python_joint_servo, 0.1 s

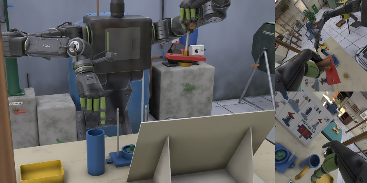R joints 94 55 -91 100 67 -65 46, 567 -252 193, 0 -1 -100, 100 9 0, 72, tips 15 -12 123, 15 105 124, 6 44 74, -10 40 66, -22 39 59. L joints 114 22 -77 51 127 -99 -48, 519 93 446, -1 0 -100, 4 100 0, 0, tips 15 -41 123, 24 -53 124, 5 -50 124, -10 -43 56, -22 -42 51. Torso joints 404. Base. Camera 1591 -519 612, -89 35 -30, 36 93 1
right.servo_j([1.647, 0.954, -1.586, 1.744, 1.161, -1.133, 0.795])
right.gripper.move(0.072)
right.move_thumb(0.015, -0.012, 0.123)
right.move_index(0.015, 0.105, 0.124)
right.move_middle(0.006, 0.044, 0.074)
right.move_ring(-0.010, 0.040, 0.066)
right.move_little(-0.022, 0.039, 0.059)
left.servo_j([1.996, 0.377, -1.350, 0.884, 2.215, -1.719, -0.839])
left.gripper.move(0.000)
left.move_thumb(0.015, -0.041, 0.123)
left.move_index(0.024, -0.053, 0.124)
left.move_middle(0.005, -0.050, 0.124)
left.move_ring(-0.010, -0.043, 0.056)
left.move_little(-0.022, -0.042, 0.051)
torso.move(0.404)
base.move(0.000, 0.000, 0.000)

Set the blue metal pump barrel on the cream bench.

right.servo_j([1.648, 0.958, -1.584, 1.757, 1.154, -1.139, 0.814])
right.gripper.move(0.070)
right.move_thumb(0.015, -0.008, 0.124)
right.move_index(0.015, 0.102, 0.125)
right.move_little(-0.021, 0.039, 0.058)
left.servo_j([2.001, 0.375, -1.348, 0.879, 2.218, -1.722, -0.839])
left.move_thumb(0.022, -0.071, 0.108)
left.move_index(0.018, -0.029, 0.112)
left.move_middle(0.006, -0.048, 0.123)
left.move_ring(-0.010, -0.042, 0.056)
left.move_little(-0.021, -0.041, 0.051)
